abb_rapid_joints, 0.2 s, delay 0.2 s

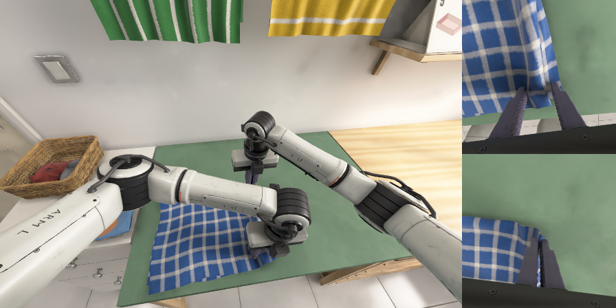R joints 57 15 -60 83 -126 103 47, 497 -67 841, 3 1 -100, 14 -99 0, 5. L joints 70 -6 -98 93 -109 89 109, 296 -91 800, -1 7 -100, 14 -99 -7, 44. Torso joints 372. Base. Head 0 45. Camera 151 0 1344, 71 0 -71, 0 -100 0
T_ROB_R: MoveAbsJ [57.1,14.6,-59.9,83.2,-126.1,102.5,47.4], vmax, fine, tool0;
T_ROB_R: g_MoveTo 5.3;
T_ROB_L: MoveAbsJ [69.8,-6.1,-97.9,92.5,-109.1,89.1,108.7], vmax, fine, tool0;
T_ROB_L: g_MoveTo 43.9;
Set_torso [372.2];
Set_base [0.0,0.0,0.0];
Set_head [0.1,44.9];

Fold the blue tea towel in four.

T_ROB_R: g_MoveTo 2.5;
T_ROB_L: MoveAbsJ [69.5,-6.1,-98.3,92.3,-109.5,88.7,108.6], vmax, fine, tool0;
Set_base [-0.2,0.0,0.0];
